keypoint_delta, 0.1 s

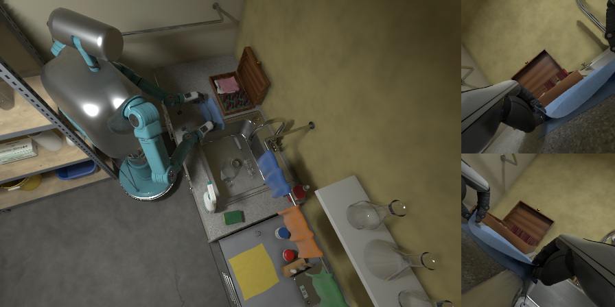R 73 1254 734, 43 76 49, 64 -64 43, 0, tips 15 45 122, 21 55 125, 4 53 124. L -7 1254 917, 61 76 22, -66 64 -38, 0, tips 15 -45 122, 22 -55 125, 4 -52 123. Base. Camera 1278, 14 91 40, 99 -15 0

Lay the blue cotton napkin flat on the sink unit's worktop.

R503496503494505496504496503t501487502i500507500m500511502 L503497502496504496505495502t501512503i499493500m500488502 B500500500
